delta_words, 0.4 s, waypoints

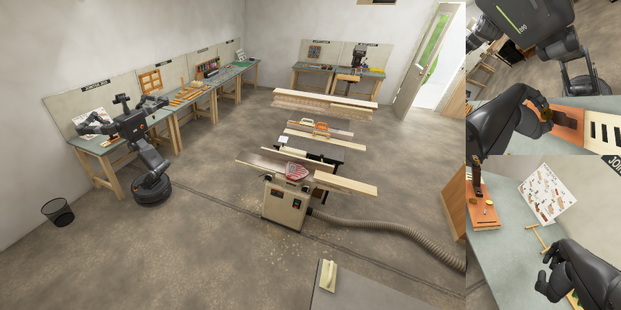R -1271 1224 2664, 0 100 -1, -100 0 -3, 6, tips 18 32 106, 18 62 108, 6 43 74, -10 40 66, -22 39 59. L -1515 1270 2244, 1 100 0, -99 1 -10, 23, tips 17 -26 125, 24 -65 126, 7 -63 125, -10 -41 58, -22 -41 53. Base. Camera 2289, -1 59 80, 100 1 0

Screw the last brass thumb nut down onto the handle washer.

R right 1 up 1 near 2 tipaway 0t500499500i500500500m500500500r500499500l500500500 L left 1 near 3 ccw 48 open 6t500502500i500496500m500495500r500500500l500500500 B500500500
